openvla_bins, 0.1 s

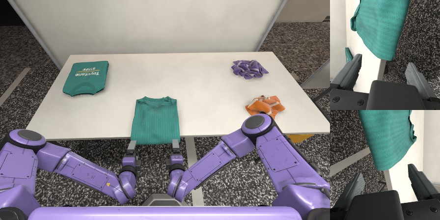R 49 195 709, -1 -40 91, -1 -91 -40, 87. L -152 201 706, -2 -40 92, 1 92 40, 87. Base. Head 0 54. Camera 1523, 0 -58 -81

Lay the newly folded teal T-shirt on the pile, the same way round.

128 131 132 142 128 127 235 128 131 132 142 128 128 236 128 128 128 128 128
